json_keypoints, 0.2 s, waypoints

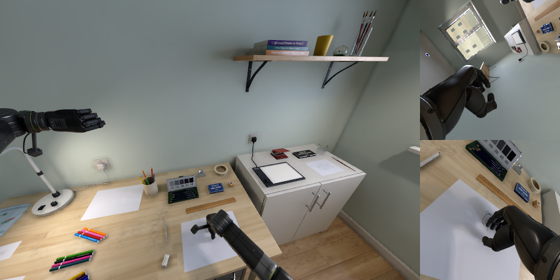R 455 -127 17, -13 0 -99, 99 -1 -13, 25, tips 15 27 124, 21 67 125, 4 67 125, -12 68 122, -28 70 109. L 689 263 560, 81 -57 -13, 58 82 5, 6, tips 17 -32 106, 18 -62 108, 7 -43 74, -10 -40 66, -21 -39 60. Camera 82 -21 759, 85 -22 -48, -25 -97 0
{"right": {"points": [470.8, -127.9, 136.1, 432.8, -127.0, 20.0, 477.5, -127.7, 14.1], "thumb": [15.1, 26.8, 124.3], "index": [20.9, 67.0, 125.2], "middle": [4.1, 66.9, 125.3], "ring": [-12.4, 67.7, 121.7], "little": [-27.6, 69.6, 109.0]}, "left": {"points": [591.4, 331.2, 575.5, 696.4, 273.6, 560.7, 681.7, 252.7, 559.5], "thumb": [17.0, -31.9, 105.9], "index": [17.9, -61.5, 107.8], "middle": [6.7, -43.4, 73.7], "ring": [-9.7, -40.0, 66.0], "little": [-20.9, -39.0, 59.6]}}

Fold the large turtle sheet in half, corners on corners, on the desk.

{"right": {"points": [444.1, -128.0, 133.0, 405.0, -127.8, 17.3, 449.4, -128.3, 11.0], "thumb": [15.1, 26.9, 124.3], "index": [20.9, 66.8, 124.7], "middle": [4.1, 66.4, 125.4], "little": [-27.5, 70.2, 109.0]}, "left": {"points": [591.0, 330.9, 575.9, 696.0, 273.3, 561.1, 681.3, 252.5, 559.9], "thumb": [17.0, -31.8, 105.9], "index": [17.8, -61.3, 107.8], "middle": [6.6, -44.0, 73.3], "ring": [-9.8, -40.2, 65.6], "little": [-20.6, -39.1, 59.6]}}
